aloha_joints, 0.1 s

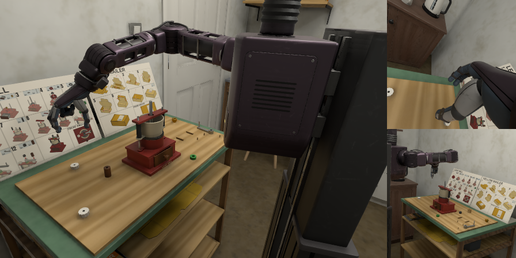R joints 98 32 -104 100 71 -49 43, 541 -7 238, -1 2 -100, 81 58 0, 56, tips 12 5 105, 20 74 106, 5 74 105, -8 34 55, -18 33 50. Torso joints 721. Base. Camera 103 488 523, 17 -88 -43, -98 -22 5
[1.704, 0.557, -1.808, 1.752, 1.242, -0.854, 0.745, 0.70, 0.012, 0.005, 0.105, 0.020, 0.074, 0.106, 0.005, 0.074, 0.105, -0.008, 0.034, 0.055, -0.018, 0.033, 0.050, 0.721, 0.000, 0.000, 0.000]

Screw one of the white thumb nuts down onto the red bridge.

[1.675, 0.533, -1.829, 1.730, 1.313, -0.765, 0.547, 0.70, 0.012, 0.005, 0.105, 0.020, 0.074, 0.106, 0.005, 0.074, 0.105, -0.008, 0.034, 0.055, -0.018, 0.033, 0.049, 0.716, 0.000, 0.000, 0.000]
